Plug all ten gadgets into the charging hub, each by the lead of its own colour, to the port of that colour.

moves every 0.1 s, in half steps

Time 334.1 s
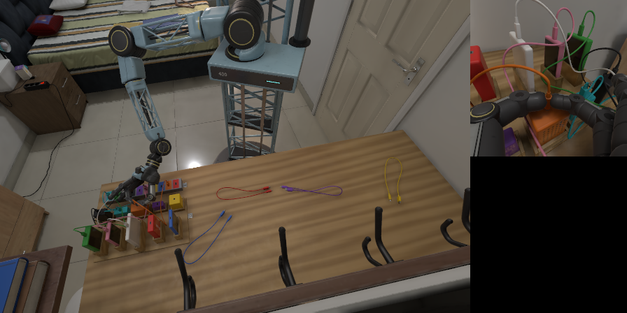C554 R384727352468530410406500534002t500485657i530601674m500511659r470600674e384618487

R500520500i500497501r500495502
R500522500i500497501r500497501
R500520500i500497501r500497501
hold
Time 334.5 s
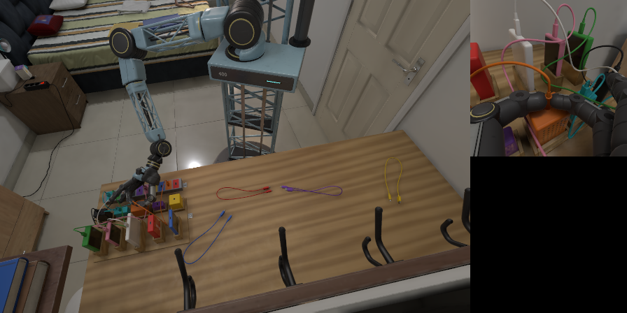C554 R383728352468530410406499534002t500486657i530596676m500511659r470596676e384619486

hold
hold
R501508502i500501500m500471480r500501500e503512510
R501502502t500510493i500510495m500482488r500510495e503508510
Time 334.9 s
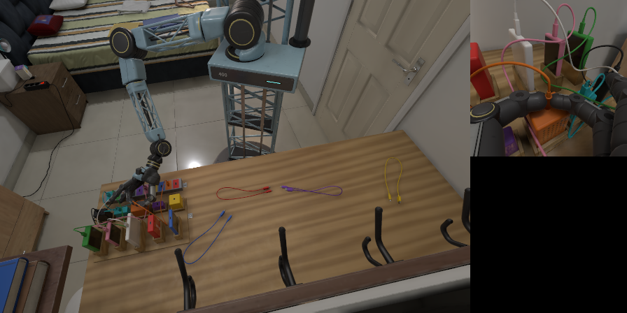C554 R384728352468530410406500534002t500486657i530595676m500511659r470596676e385619487

R502500503t500497500i500520489m500501498r500517491e502504506
R502500506t500489502i500521487m500511501r500521487e502504506
R505498514t500488502i500518488m500513501r500518488e501500512
R509494521t500490501i500513489m500513502r500513490e502496516
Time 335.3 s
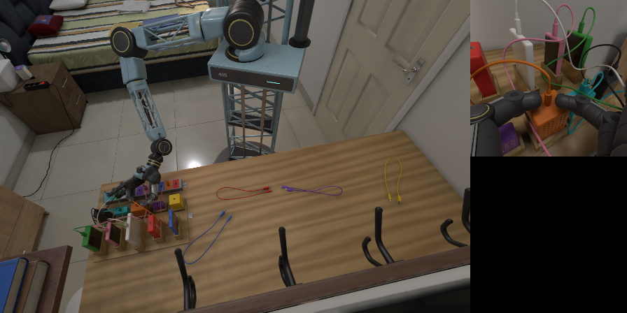C554 R384728354468530410406500534021t500476658i530619662m500521660r470618663e385619489

R511484527t500495500m500505501r500509493e502486522
R512470531t500499499m500501500
R511442534i500503497r500503497
R510422530i500503497r500503497e499430534
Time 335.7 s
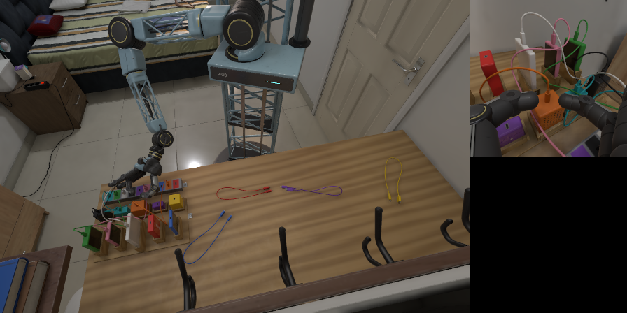C554 R387718361468530410406500534027t500474657i530619662m500524660r470621660e385612494

R508446517i500503497m500499500r500505495e501454527
R504480505r500507493e501484507
Ri500506494r500507492e499498496
Ri500507494r500508492
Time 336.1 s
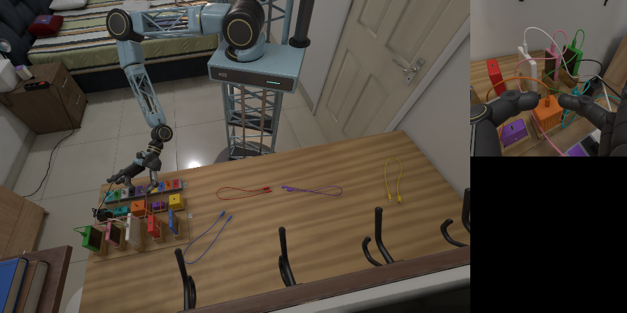C554 R387714362468530410406500534026t500474657i530618663m500524660r470623659e385606497

Rr500508491
R503498500t500502501m500498500r500504496
R514490502500496500500t500501500i500503497m500497499r500500499
R534482504500490500500t500504498i500498501m500492496r500497503
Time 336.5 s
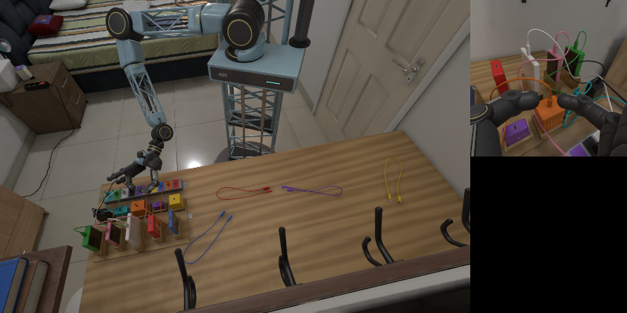C554 R390712362470530409405500532023t500475658i530623658m500522660r470622659e385605497

R559486508500482503500t500501499i500501499m500498499r500501499e501486512
R583496509500472503500t500501500i500504496m500501501e503494513
R600504508501462502500i500503497r500504496e502494509
R607504511501456502500i500505496r500504496e501492502
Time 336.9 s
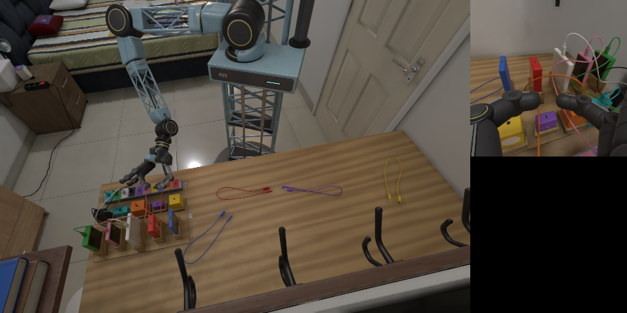C554 R408711364490530405401498510021t500476657i530620661m500521660r470621660e385603499

R609504510498452501500e496484488
R604504510500448500500i500505496r500505496e489476463
R602506507503446500500i500504496e485460438
R600504506505446504500i500502498e485452413
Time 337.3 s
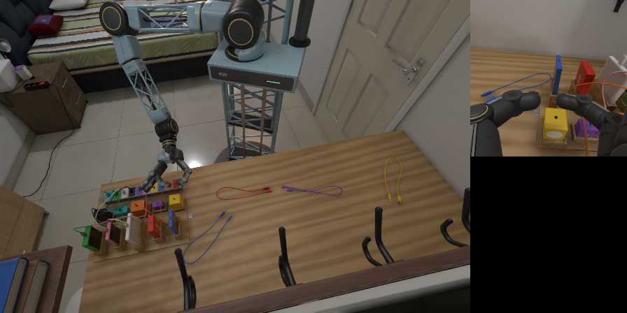C554 R432712367524530408404497473021t500476657i530624657m500521660r470625657e383598493

R599504504505446504500r500501499e486444384
R599502504506446505500
R595500502514448512500
R592500502521450517500
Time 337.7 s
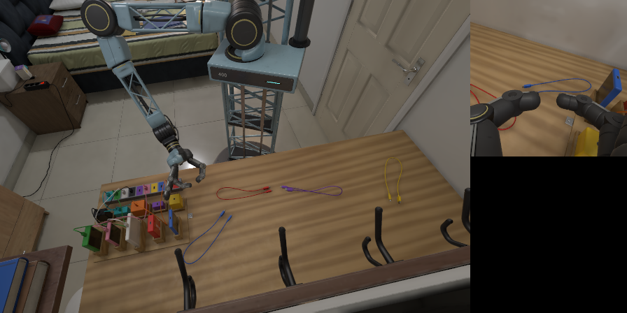C554 R453712369554539425421494440022t500476657i530625657m500521660r470625657e382586469

R594498501524452522500
R596498499524454524500
R595498502522456528500e545418359
R595500502520458533500
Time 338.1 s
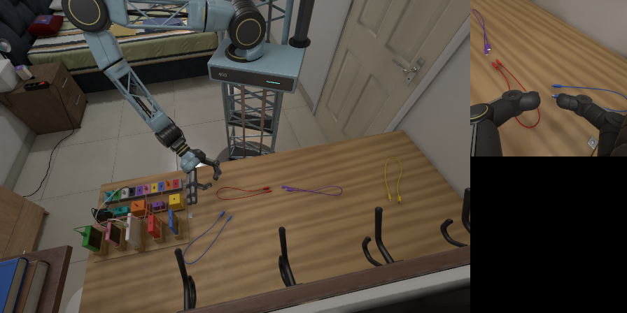C554 R473713370564561453446493416022t500476657i530625657m500521660r470625657e389569440

R597500501520462535500
R594498503517464535500
R580498506513470530500
R566498504509478528500e487544503
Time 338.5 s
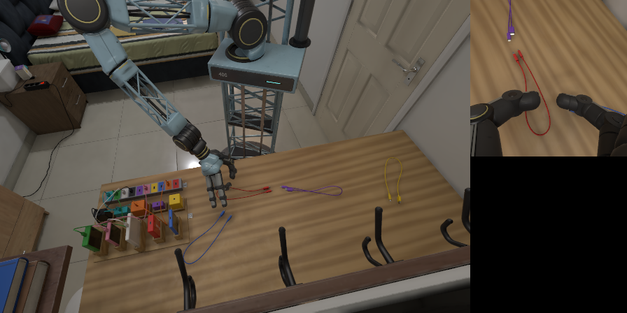C554 R492713372556579476469492405022t500476657i530625657m500521660r470625657e395564425

R559498505508482527500e491548492
R561498503508484527500e508540458
R572500502508488529500e527532424
R579502504506494534500e545528395
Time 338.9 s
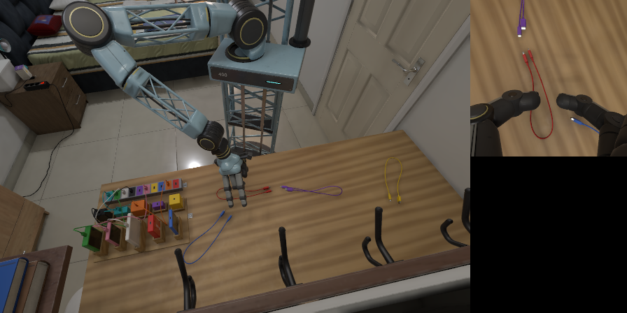C554 R506713373540591485481492402022t500476657i530625657m500521660r470625657e396573418

R575500505504496532500e560530385
R574500504506498531500e568528382
R572500505505500529500e576532383
R569502505505500529500e576552393
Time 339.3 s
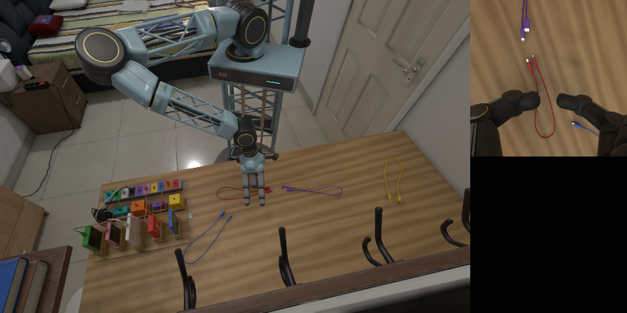C554 R521714374518598489484492402022t500476657i530625657m500521660r470625657e410580393

R565502505504500528500e575568407
R561502506504502525500e573572418
R558502506504502525500e586560418
R561502506504502525500e604536412
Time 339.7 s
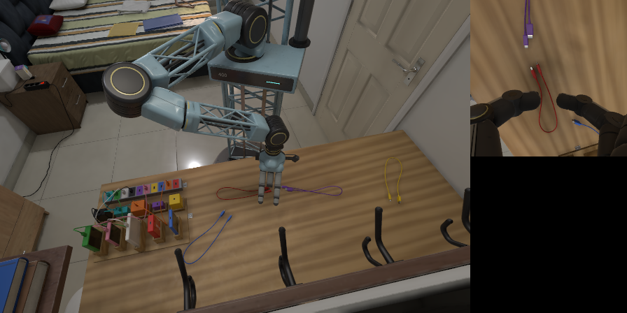C554 R533714376500600491484491402022t500476657i530625657m500521660r470625657e427594375

R565502505506500524500e617522412
R566502504504500522500e627512419
R565504505503502523500e629514428
R568502506503502523500e633514437
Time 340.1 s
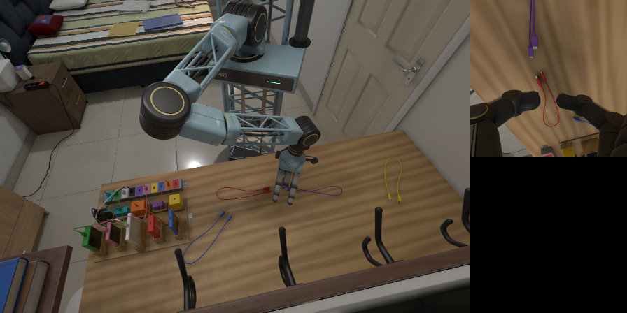C554 R547714377482598494485491402022t500476657i530625657m500521660r470625657e453597358

R571502506506502524500e634518447
R573502507506502524500e633518456
R573506507503502523500e637520465
R579514507503502523500e639530474
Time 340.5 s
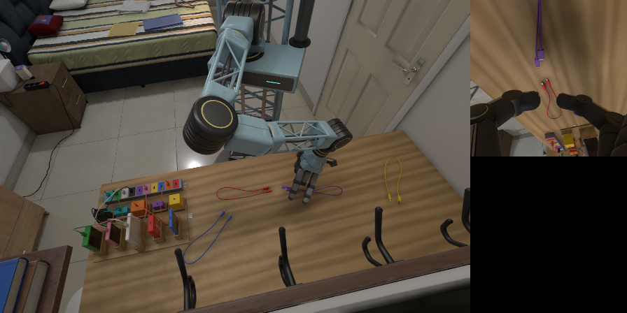C554 R562715378465594497485491402022t500476657i530625657m500521660r470625657e482602348

R573522507503500520500
R546530505501500512500
R517528502
R500516500
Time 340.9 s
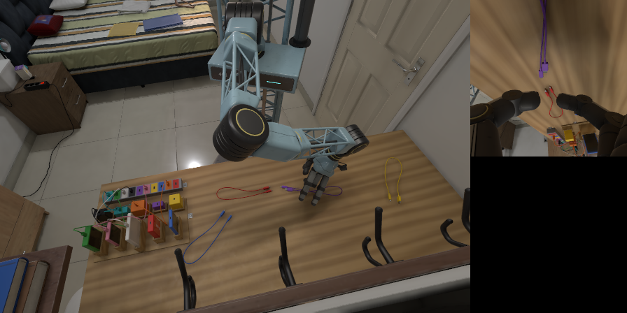C554 R570721379458591498485491402022t500476657i530625657m500521660r470625657e501607346

hold
hold
hold
hold
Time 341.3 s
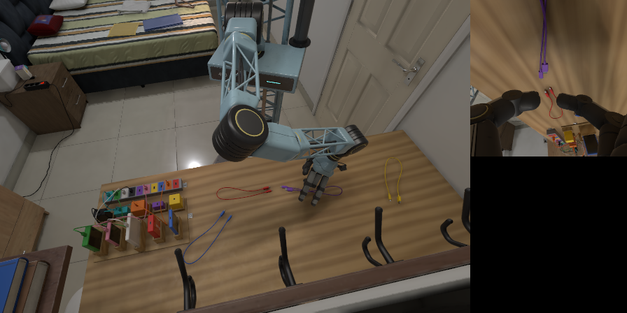C554 R570721379458591498485491402022t500476657i530625657m500521660r470625657e501608346

R485518504501500502500
R467538510501498504500
R450558514501498507500e486536505
R439570517499498508500e488542507
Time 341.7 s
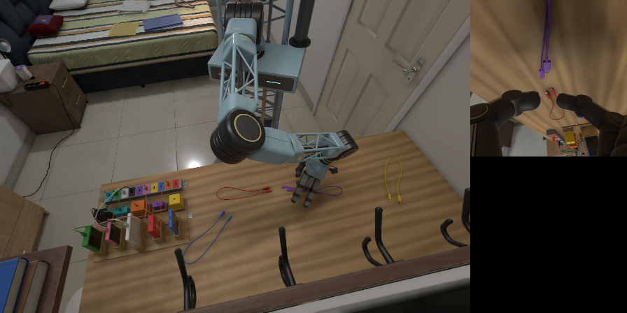C554 R562731381455589498486491401022t500476657i530625657m500521660r470625657e499612347

R438578518497498510500e491546507
R444576516497498510500
R460568511501498507500
R481556505
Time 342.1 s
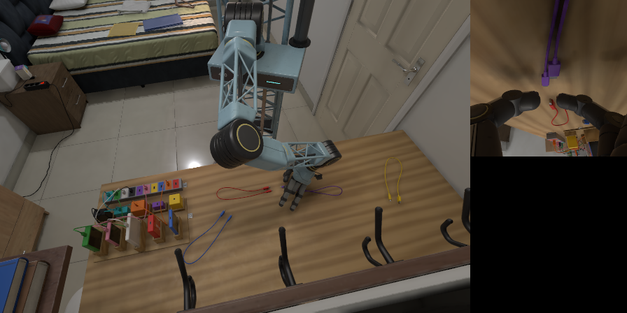C554 R552746384449586497488490401022t500476657i530625657m500521660r470625657e498621348

R494544502
R498530501e508526507
R501516504e504518505
R500508510e504508502
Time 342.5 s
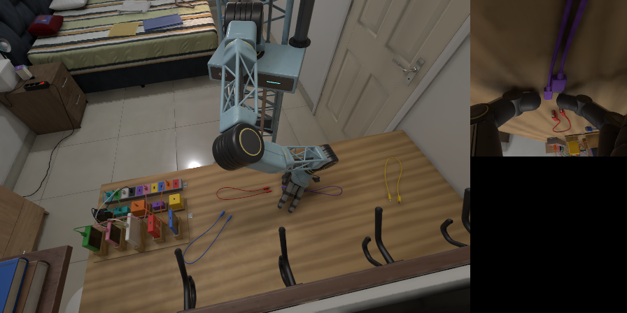C554 R552752385449586497488490401020t500478656i530625657m500521660r470625657e499626350

R502504519t500499501e507510502
R504504525498500501500t500497502e510514503
R506506531t500496503
R507506535t500495504
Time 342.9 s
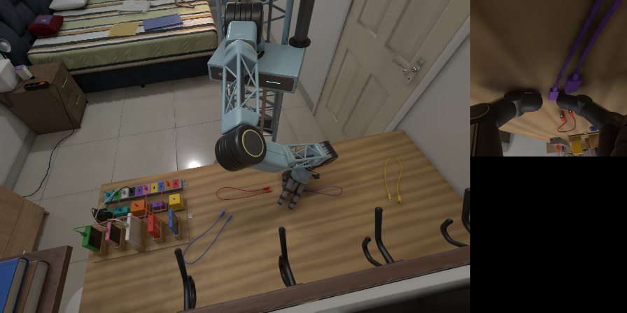C554 R553752390449586497488489401018t500480655i530625657m500521660r470625657e501628350

R508508539
R507508535t500493505
R504504522t500492506
R502496506t500491507
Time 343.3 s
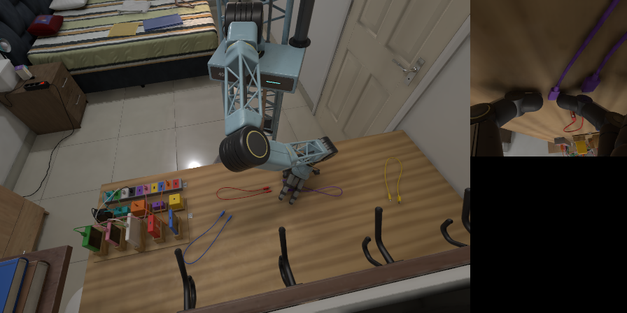C554 R554752395449586497488489401018t500480656i530625657m500521660r470625657e504630350

R505478494t500490507m500501500
R515458483t500491505e497474492
R532442460t500499500e503462490
R546438439t500503497e514452489
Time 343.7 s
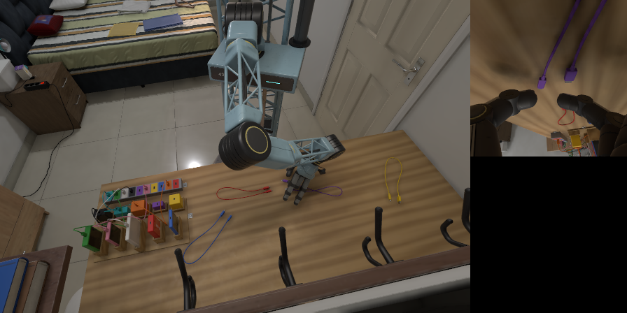C554 R559743389449586497488489401027t500472661i530625657m500522660r470625657e504624349

R548450438t500505497e518460491
R538466448m500499500e514474495
R520482470t500502499
hold
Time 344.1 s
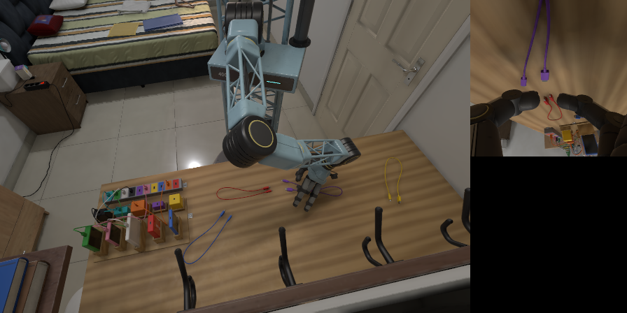C554 R566736380449586497488489401023t500476658i530625657m500522660r470625657e507618348

hold
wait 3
R498500501
hold
hold
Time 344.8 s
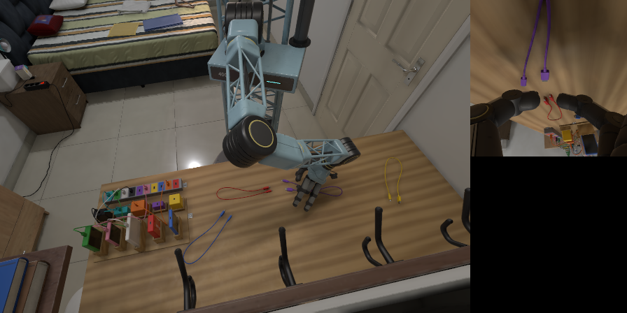C554 R565736380449586497488489401022t500476658i530625657m500521660r470625657e507618348

hold
R491526502500498500500
R484552502
R487562503
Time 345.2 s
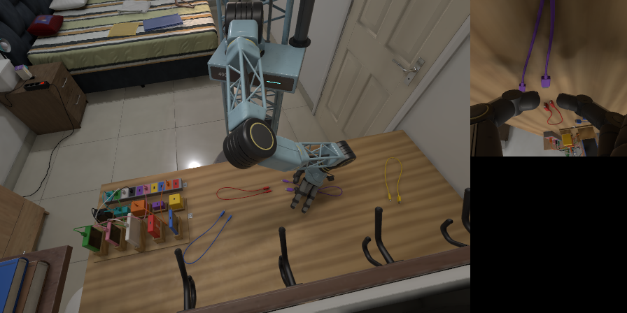C554 R563744380449586496489489401022t500476658i530625657m500521660r470625657e507621348

R493558501e501536507
R498546501e501532507
R498532501e501520504
R498514501499498498500e500510503
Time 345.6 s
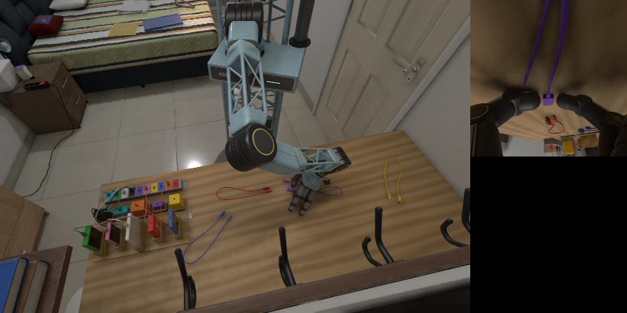C554 R563752381449586496490490401021t500477657i530625657m500521660r470625657e508627350

Re498504501
R500506497
hold
Rm500498500
Rt500503501m500495500
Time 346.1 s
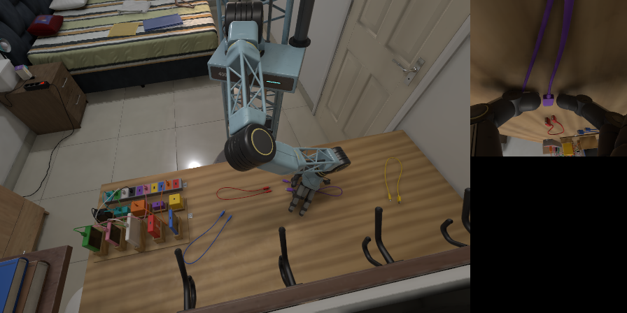C554 R563752381449586496490490401020t500477657i530625657m500521660r470625657e508627350

hold
Rt500503501m500495500
Rt500503501m500495500
Rt500503501m500495500
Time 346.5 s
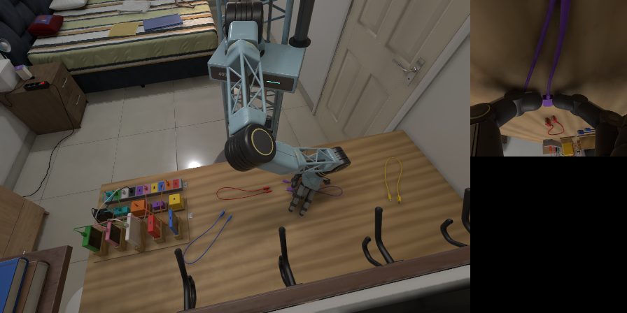C554 R563752381449586496490490401012t500480657i530625657m500515660r470625657e508627350

Rt500503501m500495500
Rt500500501m500498500
Rt500506497i500497503m500488493r500497503
Rt500514493i500493506m500476484r500493506
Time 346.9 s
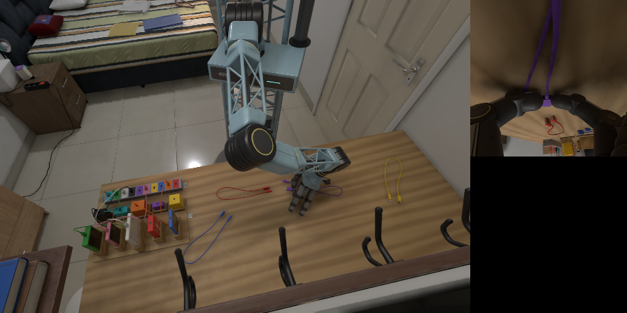C554 R563752381449586496490490401010t500480657i530624658m500513661r470624658e508627350

R499504498t500520489i500493506m500468476r500493506
R499500498i500493506r500492506
R499494498i500492506r500492506
R499490498t500521488i500492506m500467475r500492506
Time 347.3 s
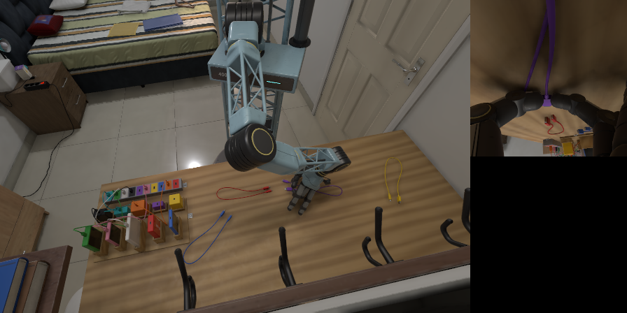C554 R563751380449586496490489401009t500480658i530615665m500513661r470614665e508627350

R499486498i500492506m500468477r500492505
R500490500t500518489i500492505m500473481r500492505
Rt500515491i500492505m500478486r500492505
Rt500512492m500483490r500492505
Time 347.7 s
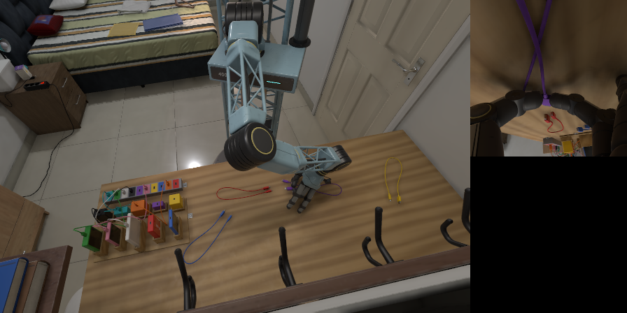C554 R563750380449586496490489401008t500479660i530606671m500511661r470605671e508626349

Ri500494503r500492505
Rt500515491m500481488r500494503
Rt500516490m500478486r500497501
Rt500518488i500495503m500475483
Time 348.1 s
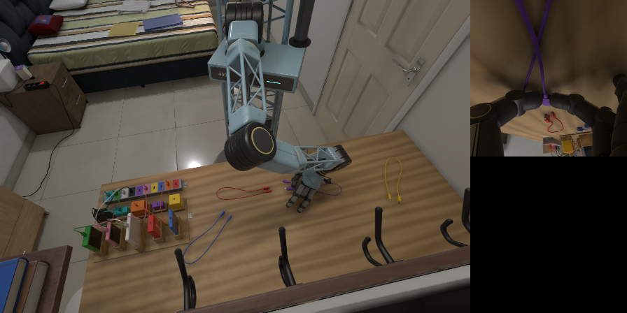C554 R563750380449586495490489401008t500479660i530603672m500511661r470598675e508626349

Rt500520486i500494503m500473480r500498500
R498496501t500522485m500470477r500497501
R495478504503502500500t500523484i500496502m500468476
R488460507503506500500i500496502
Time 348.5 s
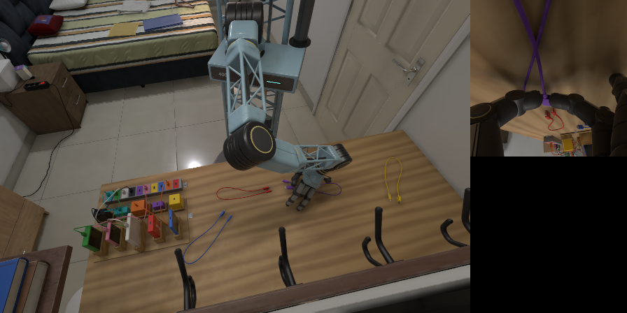C554 R562746381449586496489489401008t500479661i530599675m500510660r470595676e507624349

R469450516500520503500t500522485i500496501m500471479r500498501
R449448529498534504500t500520486i500495502m500477485r500495502e432484500
R434454539500546503500t500519488i500495502m500491500r500496501e409494507
R425464543500552503500i500499501r500499500e396496512
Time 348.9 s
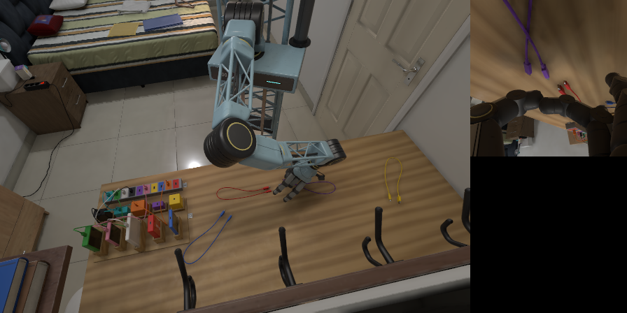C554 R551736387449585509463487408000t500480661i530593677m500498649r470591677e493620349

R421470546500556503500t500519488i500502499r500504498e386496520
R420472544500556503500t500520486i500505498m500489498r500507497e378498529
R419474540500556503500t500521485i500505497m500486494r500507497
R430480534500548500500t500522485i500505498m500485493r500505498
